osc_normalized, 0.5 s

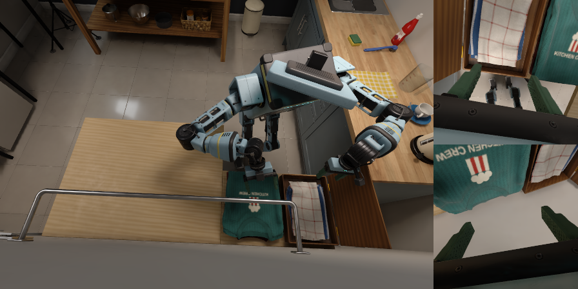R 486 -299 241, 66 10 -74, 13 96 24, 110. L 521 -5 280, 14 -14 -98, -35 -93 8, 77. Base. Camera 609 -578 1131, -39 14 -91, 27 96 4

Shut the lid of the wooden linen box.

[0.000, 0.000, 0.000, 0.000, 0.000, 0.000, -1.00, 0.128, 0.161, 0.280, -0.115, 0.015, -0.011, -0.23, 0.000, 0.000, 0.000]
